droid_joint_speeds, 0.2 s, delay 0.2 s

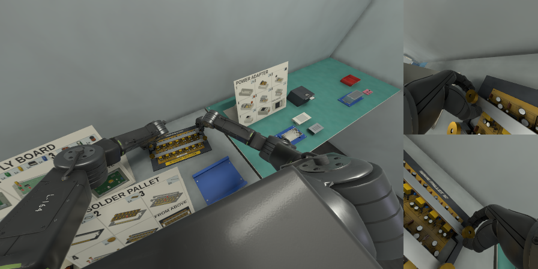R joints 28 33 -43 82 24 -53 32, 569 -218 844, -2 0 -100, 100 8 -2, 19, tips 9 24 104, 21 55 105, 6 55 105, -8 33 51, -17 33 46. L joints 67 2 -110 52 51 -80 129, 574 82 843, -1 -1 -100, -47 -88 1, 33, tips 13 -16 105, 20 -62 105, 6 -62 105, -8 -34 55, -17 -32 49. Torso joints 840. Base. Camera 121 -32 1499, 52 -22 -83, -40 -92 0

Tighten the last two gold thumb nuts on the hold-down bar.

[0.07, -0.25, 0.13, -0.24, -0.30, -0.32, 0.44, 0.95, 0.000, 0.000, 0.000, 0.000, 0.000, 0.000, 0.000, 0.000, 0.000, 0.000, 0.000, 0.000, 0.000, 0.005, -0.004, 0.00, -0.03, -0.02, -0.03, 0.03, 0.00, 0.00, 0.58, 0.000, 0.000, 0.000, 0.000, 0.000, 0.000, 0.000, 0.000, 0.000, 0.000, 0.000, 0.000, -0.001, -0.005, 0.006, 0.000, 0.000, 0.000, 0.00]
